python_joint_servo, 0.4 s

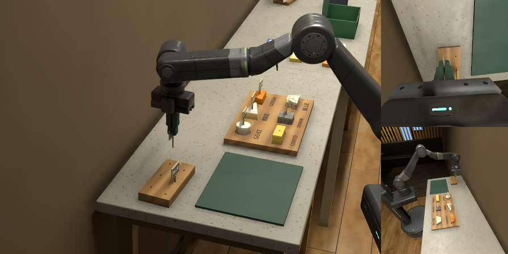R joints 8 56 43 -2 82 -75, 721 -166 137, -1 -4 -100, -92 38 0, 3. Torso joints 449. Base. Camera 717 1394 991, -3 -88 -48, -100 1 3
arm.servo_j([0.138, 0.975, 0.744, -0.037, 1.430, -1.311])
arm.gripper.move(0.003)
torso.move(0.449)
base.move(0.000, 0.000, 0.000)

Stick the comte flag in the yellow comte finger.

arm.servo_j([0.219, 0.798, 0.965, -0.021, 1.379, -1.410])
arm.gripper.move(0.000)
